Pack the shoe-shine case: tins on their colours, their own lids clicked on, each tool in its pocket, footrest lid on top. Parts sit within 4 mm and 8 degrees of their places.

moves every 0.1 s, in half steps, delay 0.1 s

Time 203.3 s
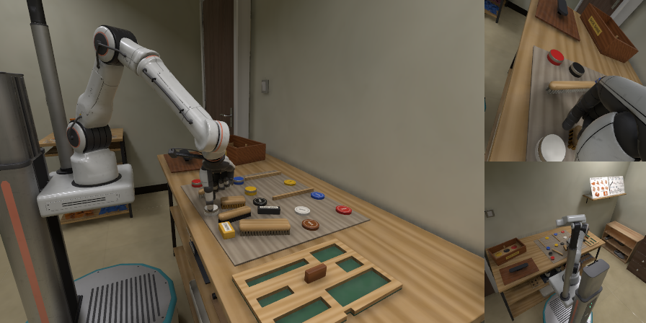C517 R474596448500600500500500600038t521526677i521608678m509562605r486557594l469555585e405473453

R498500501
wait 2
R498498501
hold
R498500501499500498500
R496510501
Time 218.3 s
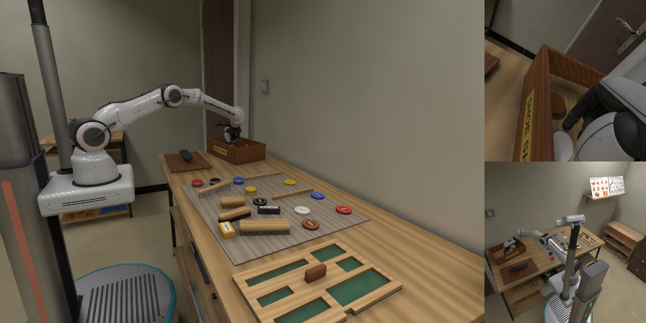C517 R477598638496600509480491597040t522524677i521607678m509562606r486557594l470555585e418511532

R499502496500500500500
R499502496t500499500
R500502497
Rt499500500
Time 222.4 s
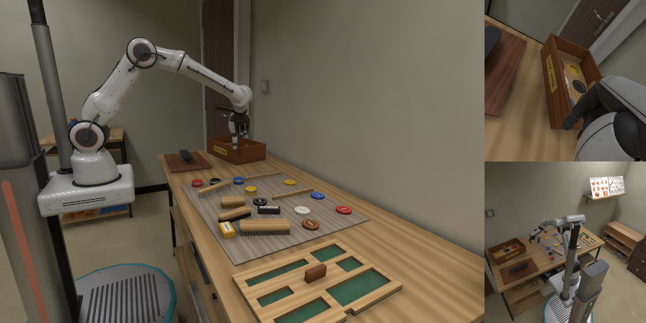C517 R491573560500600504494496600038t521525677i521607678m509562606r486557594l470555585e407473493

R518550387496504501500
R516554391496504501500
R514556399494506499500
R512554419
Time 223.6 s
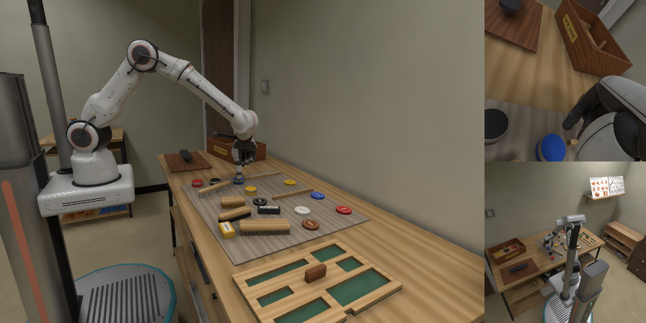C517 R497596520500600501500499600038t521525677i521607678m509562606r486557594l470555585e415477480

R497510500500502500500
R496522501
R496526501
R497520500
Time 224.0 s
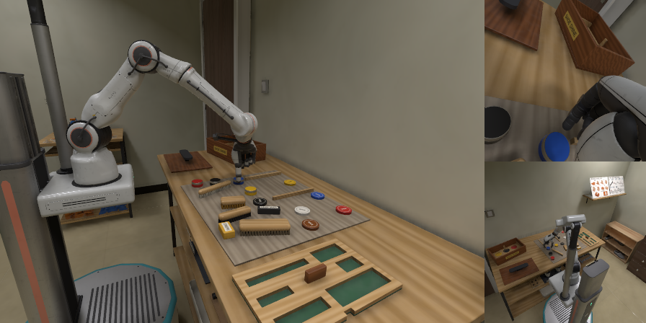C517 R497599520500600500501500600038t521525677i521607678m509562606r486557594l470555585e416477481

R497512500
hold
hold
hold
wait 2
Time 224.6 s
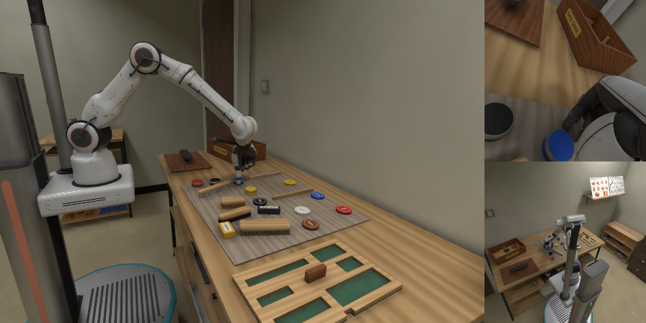C517 R497602520500600501501499600038t521525677i521607678m509562606r486557594l470555585e417478481

hold
R498498501
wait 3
Rt500506500i500495500
hold
Ri500495500
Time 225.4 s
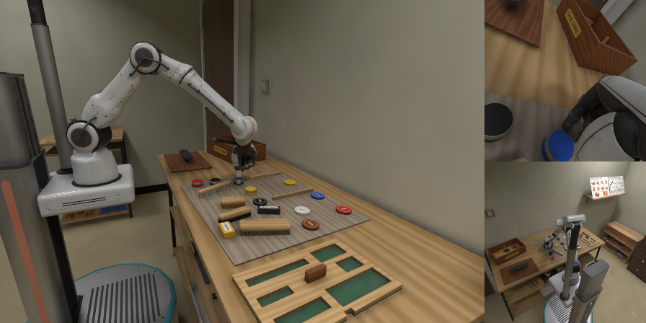C517 R497602521500600501501499600034t521528677i521605678m509562606r486557594l470555585e417478481

Rt500505500i500495500
Rt500505500i500495500
Rt500501500i500499500
Rt501505499i501494499m500500498r500500499l500500498
Rt501511498i501488498m500499495r500500496l501500496
Rt501515497i501485497
Rm500500495r500500496l501501496
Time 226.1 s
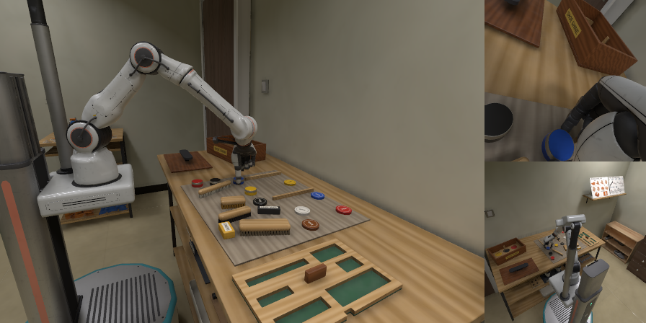C517 R497602521500600501501499600027t522533677i522601678m509561603r486557592l470555583e417478481

Rt501516497i502484497m500500495r500500496l501501496
Rr500500496
Rm500500496r500501496l500501497
Rm500500496r500501496l500501497
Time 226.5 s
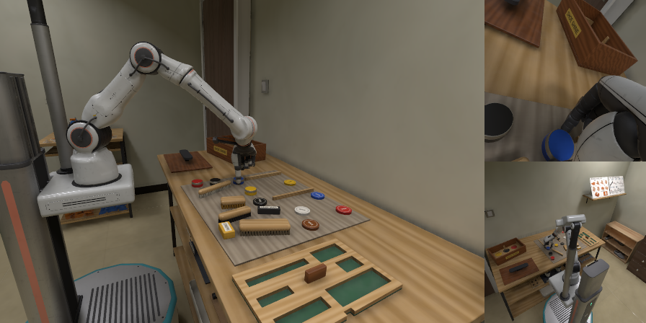C517 R497602521500600501501499600026t522533677i522600678m509561597r486557587l470556578e417478481

hold
R497490500m500501496r499501496l500501497
R497476500
R498454511
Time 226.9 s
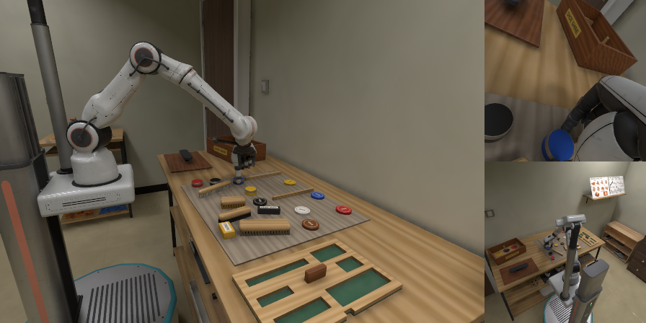C517 R496601521500600501501499600027t522533677i522600678m509561592r486558583l470558575e417478481

R497432532m500502498r500502498l500501498
R497420560
R497418582
R496422598
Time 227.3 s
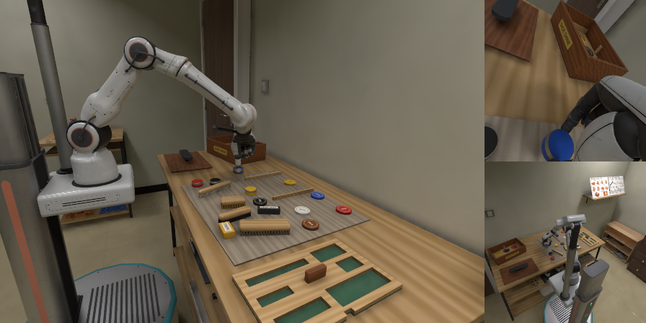C517 R496588528500600501501499600028t522533677i522600678m509564589r486560580l469559572e412474483

R495428604500498500500
R493438608
R495444614
R495452616502498499500
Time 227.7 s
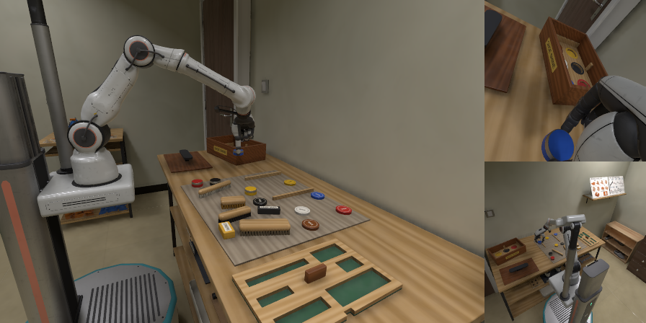C517 R495572551500600500500500600028t522533677i522600678m509564589r486560579l469559572e408472491

R494462619
R494472619
R494482625502498499500
R494498622
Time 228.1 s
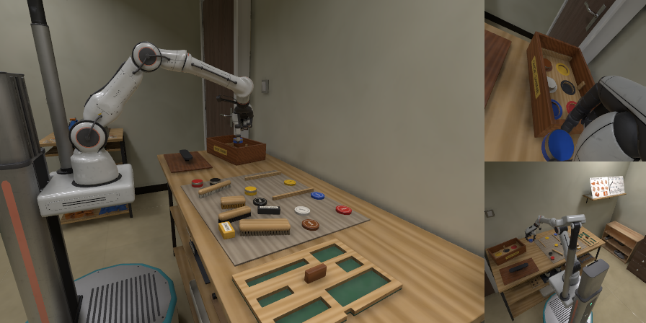C517 R494564577500600499499501600028t522533677i522600678m509564589r486560579l469559572e409476501

R495516616
R495536604504500499500
R496556588
R499576568503498498500
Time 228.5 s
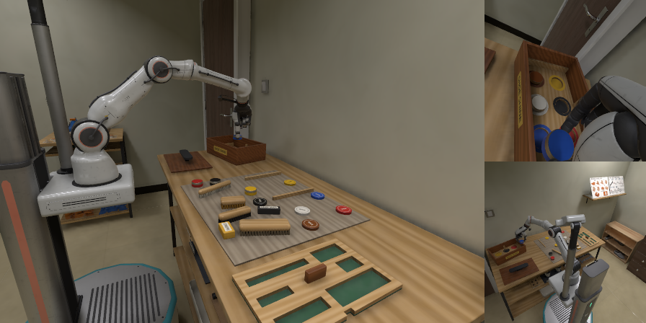C517 R493567603499600499498501600028t522533677i522600678m509564589r486560579l469559572e414487514

R499592548
R500596530
R501586512
R501564502
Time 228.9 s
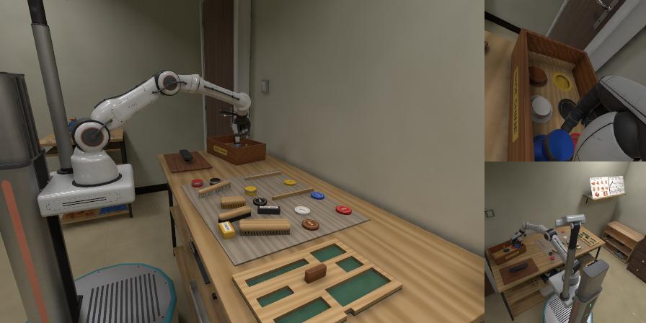C517 R493585616499600499497501600028t522533677i522600678m509564589r486560579l469559572e419499522

R499544496
R501522494
R501508494
hold
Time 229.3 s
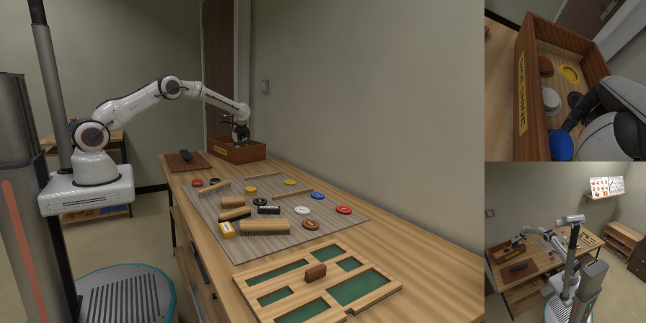C517 R493596616500600500497500600028t522533677i522600678m509564589r486560579l469559572e420502524

R499498498502500499500
hold
hold
R502500499
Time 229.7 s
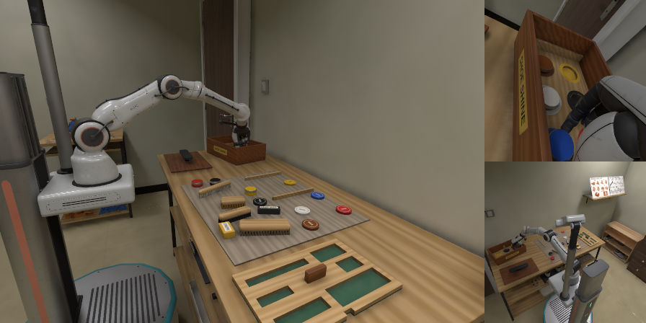C517 R493596616501600500497500600028t522533677i522600678m509564589r486560579l469559572e420502523

R503502500
R502504499
R499504498
R499506498
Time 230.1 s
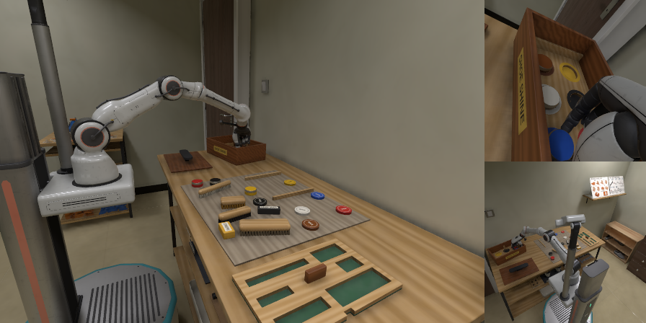C517 R493597617500600500497500600028t522533677i522600678m509564589r486560579l469559572e421503524

R499508498
R500506497
hold
hold
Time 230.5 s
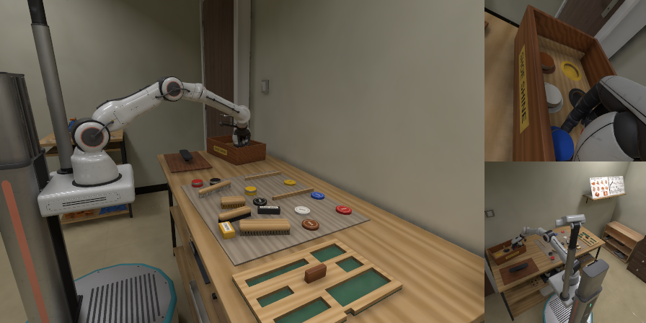C517 R493599617500600500497500600028t522533677i522599678m509564589r486560579l469559572e421504524

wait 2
R498498497t500508499i501492499
Rt500499500i500499500
Ri500501500
R499498498t500499500i500502500
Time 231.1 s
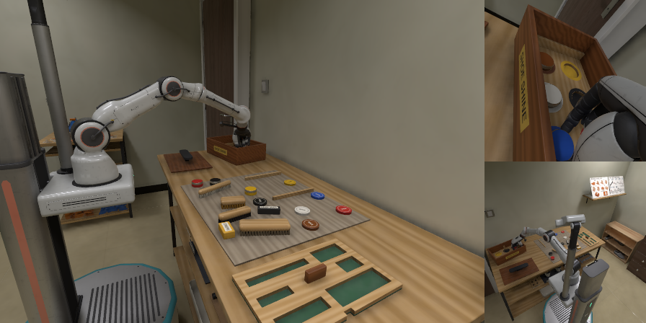C517 R493599617501600501497499600029t521532677i522600678m509564589r486560579l469559572e421503524

Rt500499500i500503500
Rt500498500i500503500
Rt500494500i500506500m500499506r500500504l501498505
Rt500496500i500506500m500499508r500498505l500498504
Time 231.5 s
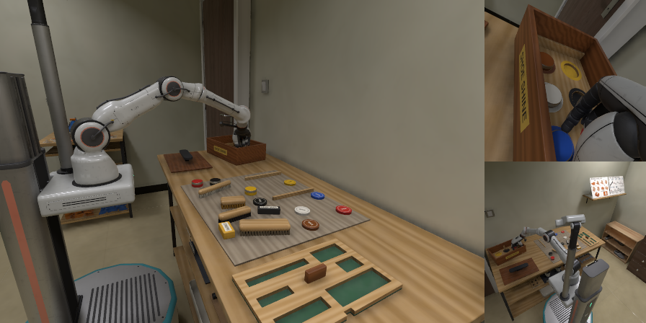C517 R493599617500600500497500600032t521530677i522602678m509564589r486560579l469559572e421503524

Ri500506500m500499508r500496506l501497508
R499494498i500504499m500500508r500498507l500499505
R499480498m500499507r500499506
R499462496i500499500m500499506r500501505l501500502
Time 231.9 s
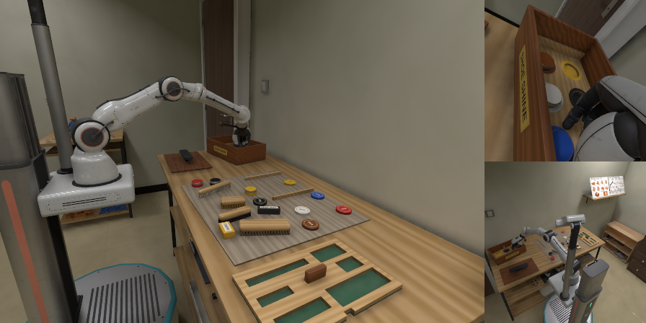C517 R493599617500600500497500600039t521526677i522609678m509562599r486557587l469556580e421503524

R497432490i500498501r500500503l501500502
R496408481501500502500i500497501r500500503l501500502
R494400465501502504500i500498500l500500502
R490408447499504506500l500500502
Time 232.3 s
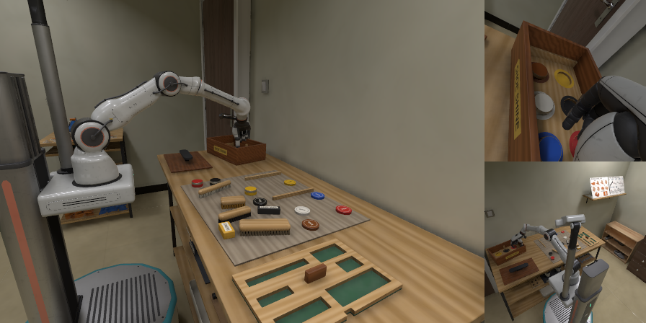C517 R493586615501600501497499600038t521526677i522608678m509561605r486557592l470556582e418497521

R486426428499504508500
R482442409498504511500l501499501
R478464391498506514500
R476480381499508516500
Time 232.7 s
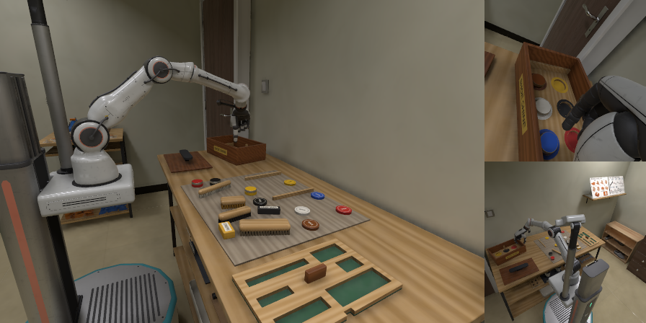C517 R490569600496600501500499600037t521526677i522607678m509561605r486557594l469556584e413484512

R474500375499506516500
R474512375499506516500
R473522378496506515500
R474530379498506514500
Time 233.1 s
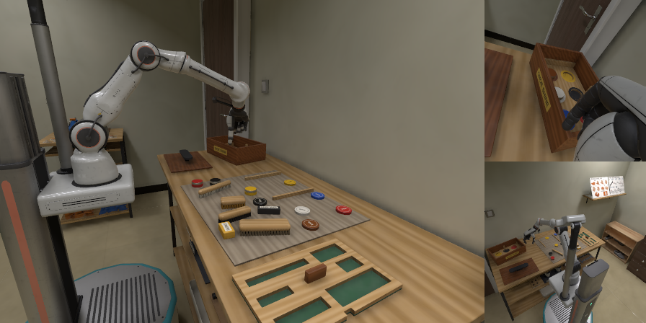C517 R484568574486599503506498600037t521526677i522607678m509561605r486557594l470555584e407474499

R474538382499506516500
R476542381499506516500
R475548384498506514500
R475552384498506514500
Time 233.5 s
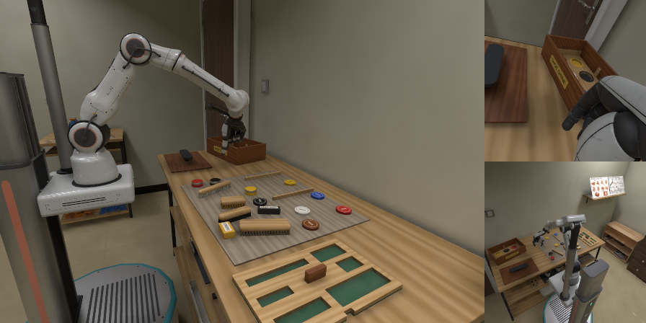C517 R478576549477597504511498599037t521526677i522607678m509561605r486557594l470555584e405470489

R476556391498506514500
R477558400498504511500
R480552417500504510500
R484546435499504508500
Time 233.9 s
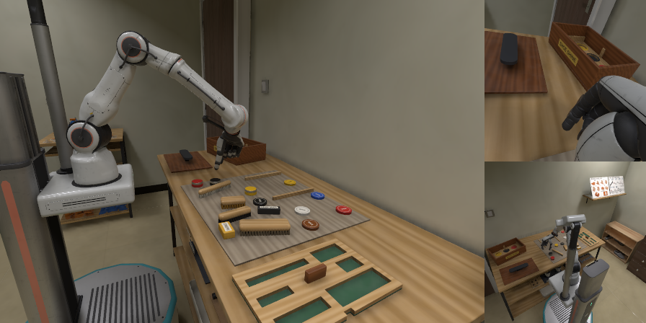C517 R473588526469595506516499599037t521526677i522607678m509561605r486557594l470555584e408471481

R489536458
R494522479
R497510492
hold
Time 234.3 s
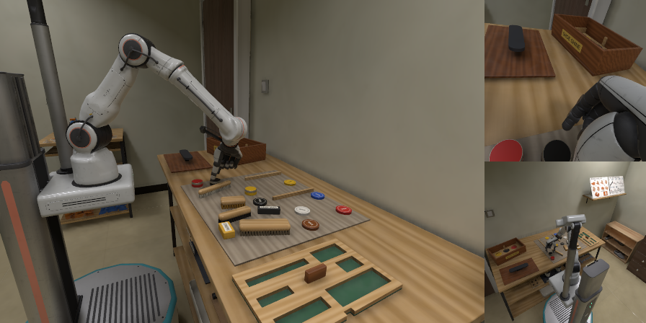C517 R471595516465594507518499598037t521526677i522607678m509561605r486557594l470555584e411473477

hold
R499498498500500500500
hold
R499502498
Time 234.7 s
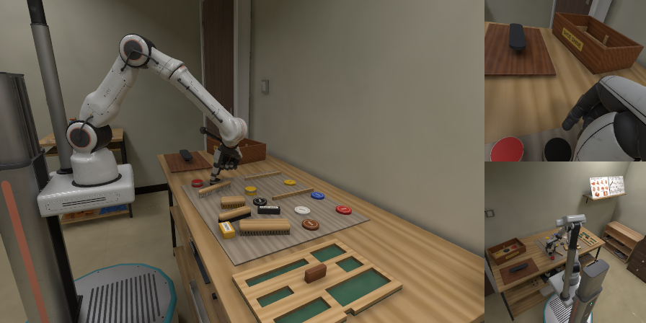C517 R471596516465594507518500598037t521526677i522607678m509561605r486557594l470555584e411473477

R497512500
R499522498501500502500
R499524498
R499522498500500500500
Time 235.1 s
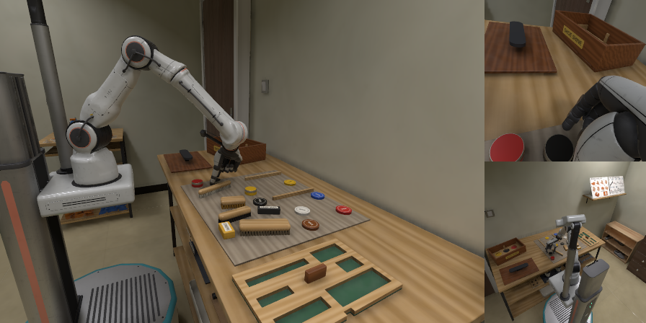C517 R471600515464593507518500598037t521526677i522607678m509561605r486557594l470555584e413475477

R497512500
hold
hold
Rt500504500i500497500
Rt500506500i500495500
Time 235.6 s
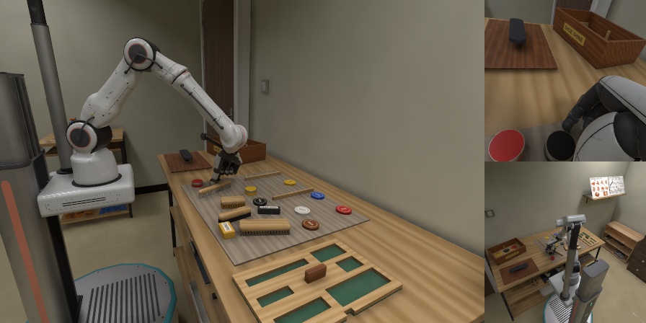C517 R471602515464593507518500598037t521526677i522607678m509561605r486557594l470555584e415476477

Rt500506500i500495500
Rt500506500i500495500
Rt500505500i500495500
Rt500503499i500497499
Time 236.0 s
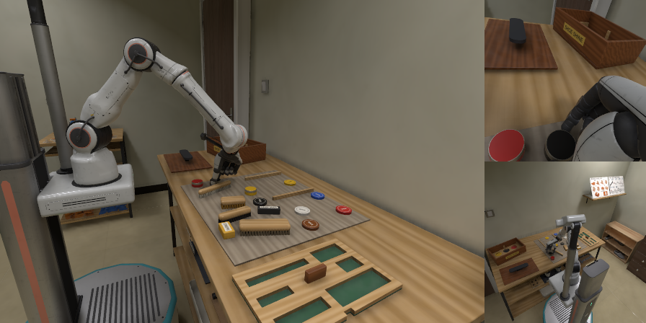C517 R471602515465593507518500598029t521532677i522602678m509561605r486557594l470555584e415476477

Rt501508498i501492498m500500498r500500498l500501498
Rt501513497i501487497m500500495r500500496l501500496
Rt501515497i501485497r500500496l501501496
Rt501515497m500500495r500500496l501501496
Rm500500496r500500496l501501496
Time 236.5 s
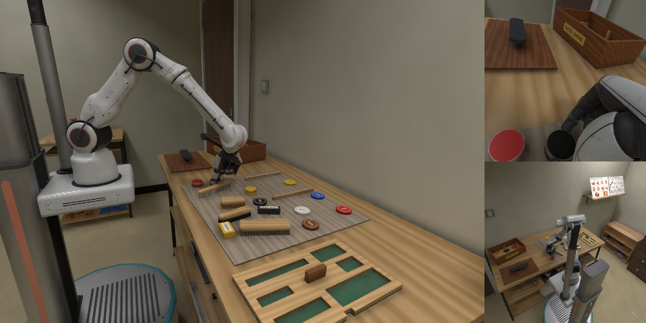C517 R471602515465593507518500598026t521533677i521600678m509562600r486557590l470556581e415476477

Rm500500496r500500496
Rm500500496r500501496l500501497
R497496500m500500496r499501496l500501497
R498486501m500500496r499501496l500501497
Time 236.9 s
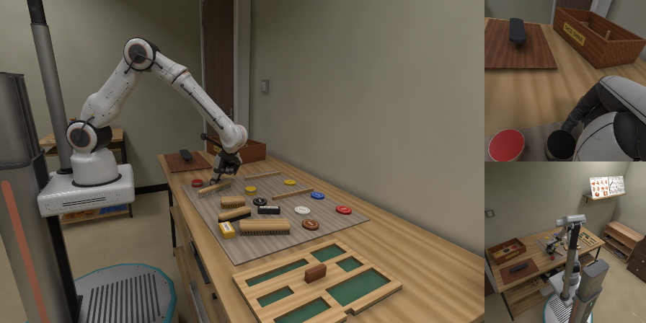C517 R471602515465593507518500598026t521533677i521600678m509562595r487557585l470557576e415476477

R501472504m500501496r499501497l500501497
R505452516500504500500
R512434533500510500500m500502498r500502498l500501498
R520428557500516500500
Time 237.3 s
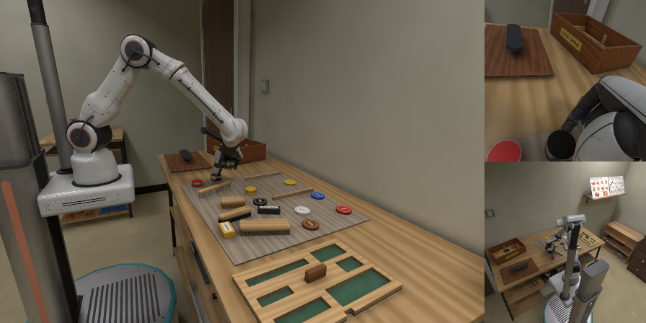C517 R471594518465593508520500598027t521533677i521600678m509563590r486558581l469559573e412474477

R526430578500522500500
R528438594500528500500r499502499
R532446603500532500500
R532456606502532499500
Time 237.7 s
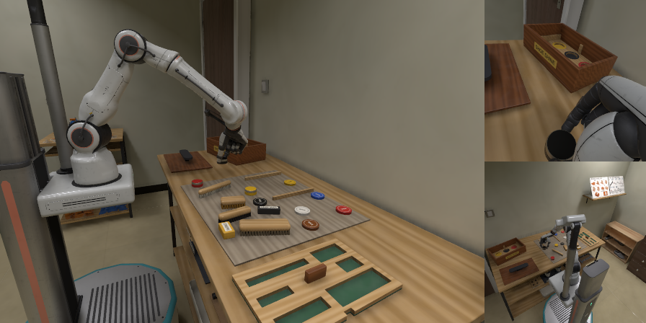C517 R478580537466593513537501593028t521533677i521600678m509564589r486560580l469559572e405469482

R530462610502534499500
R527470610500536497500
R527474610502536496500
R526478608502536496500
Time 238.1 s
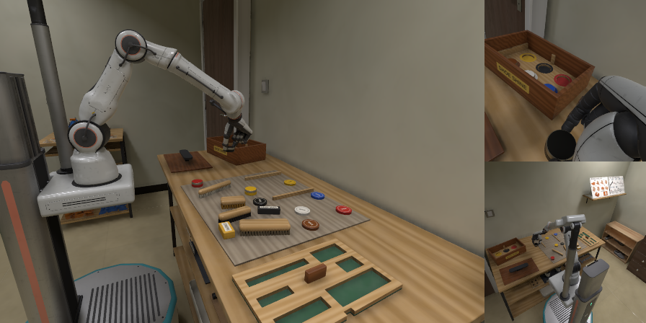C517 R485573561470593521559502580028t521533677i521600678m509564589r485561579l469559572e401468489

R526482608502536496500
R522488609502536496500
R520492603502536496500
R516494595500534497500
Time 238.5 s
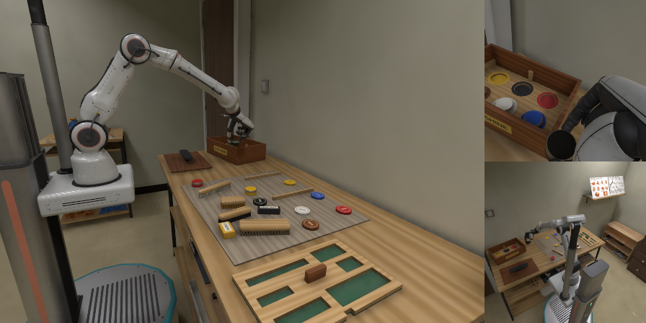C517 R491569586476593528578501562028t521533677i521600678m509564589r485561579l469559572e400469497

R513498588500532497500
R512502579502528496500
R507504572502526496500
R507504570500526497500
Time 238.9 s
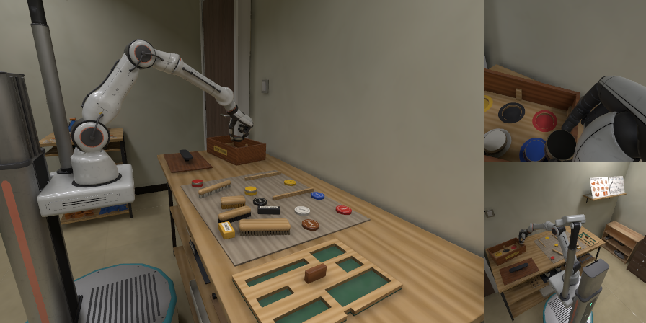C517 R494569605483593533590501543028t521534677i521600678m509564589r485561579l469559572e400472507

R507506570500524497500
R506510568500524497500
R503514568500526497500
R502520573500528497500
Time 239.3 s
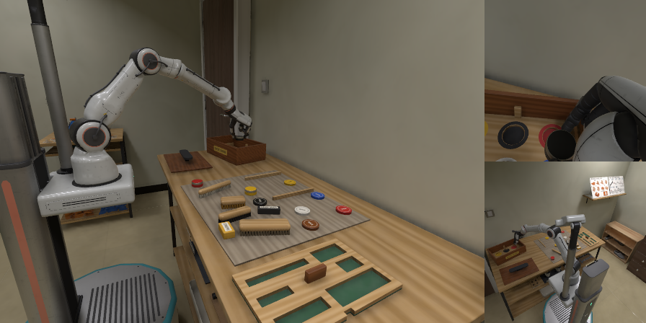C517 R496571621490593535597501525028t521534676i521600678m509564589r485561579l469559572e401478516

R503526580500532497500
R502538583499534498500
R500548580499532498500
R498558567500528497500
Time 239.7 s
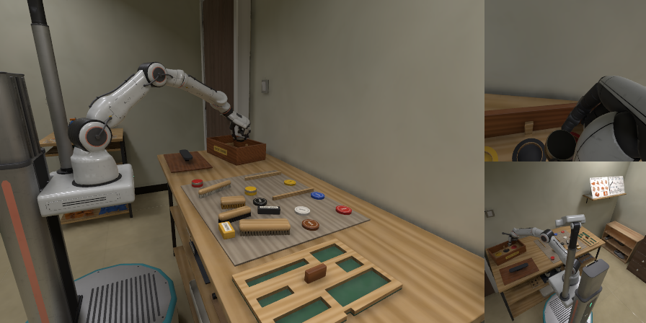C517 R497578639498593536600501502028t521534676i521600678m509564589r485561579l469559572e402489530

R498564554500522497500
R498562534500516497500
R499554518500510497500
R499540508
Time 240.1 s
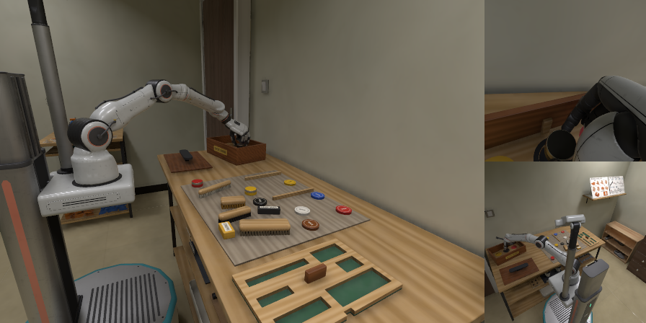C517 R497591649504593536599500487028t521534676i521600678m509564589r485561579l469559572e404506542

R498524501
R498512497
hold
hold
